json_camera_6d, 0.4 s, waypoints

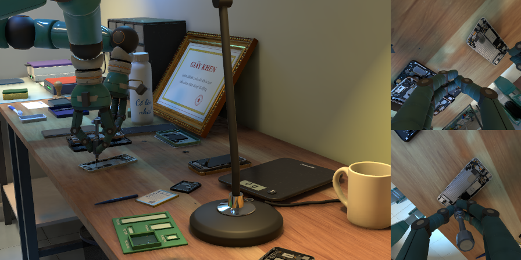R -231 36 1242, 3 97 25, 99 -1 -10, 3, tips 0 -9 145, 12 9 146, -12 13 145. L -223 -1 1384, -18 98 1, -34 -5 -94, 0, tips 0 6 145, 12 -4 146, -12 -3 146. Base. Camera 391, -2 -97 -25
{"right": {"position": [-0.231, 0.036, 1.242], "rotation": [0.098, -0.249, 0.964, 0.995, -0.009, -0.103], "gripper": 0.003, "thumb": [0.000, -0.009, 0.145], "index": [0.012, 0.009, 0.146], "middle": [-0.012, 0.013, 0.145]}, "left": {"position": [-0.223, -0.001, 1.384], "rotation": [0.922, 0.174, -0.345, -0.341, -0.052, -0.939], "gripper": 0.000, "thumb": [0.000, 0.006, 0.145], "index": [0.012, -0.004, 0.146], "middle": [-0.012, -0.003, 0.146]}, "base": [0.000, 0.000, 0.000]}

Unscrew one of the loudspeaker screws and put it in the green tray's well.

{"right": {"position": [-0.234, 0.039, 1.239], "rotation": [-0.656, -0.167, 0.736, 0.754, -0.186, 0.630], "gripper": 0.000, "thumb": [0.000, 0.011, 0.135], "index": [0.012, -0.001, 0.142], "middle": [-0.012, -0.009, 0.135]}, "left": {"position": [-0.223, 0.000, 1.384], "rotation": [0.922, 0.174, -0.345, -0.341, -0.052, -0.939], "gripper": 0.000, "thumb": [0.000, 0.004, 0.144], "index": [0.012, -0.002, 0.145], "middle": [-0.012, -0.002, 0.146]}, "base": [0.000, 0.000, 0.000]}
